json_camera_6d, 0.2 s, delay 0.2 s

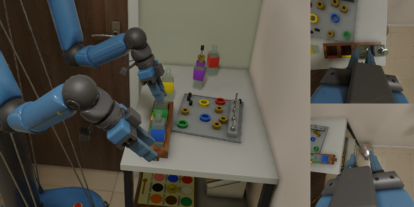R -15 109 816, 65 59 48, 12 54 -83, 42. L 20 -27 1193, 38 84 39, -31 51 -80, 24. Base. Camera 807, 2 -84 -54
{"right": {"position": [-0.015, 0.109, 0.816], "rotation": [0.753, -0.596, -0.279, 0.120, 0.541, -0.833], "gripper": 0.042}, "left": {"position": [0.020, -0.027, 1.193], "rotation": [0.872, -0.188, -0.452, -0.305, 0.512, -0.803], "gripper": 0.024}, "base": [0.000, 0.000, 0.000]}

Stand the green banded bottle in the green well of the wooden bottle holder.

{"right": {"position": [-0.015, 0.109, 0.816], "rotation": [0.753, -0.596, -0.278, 0.120, 0.540, -0.833], "gripper": 0.042}, "left": {"position": [0.019, -0.022, 1.197], "rotation": [0.872, -0.189, -0.452, -0.306, 0.512, -0.803], "gripper": 0.011}, "base": [0.000, 0.000, 0.000]}
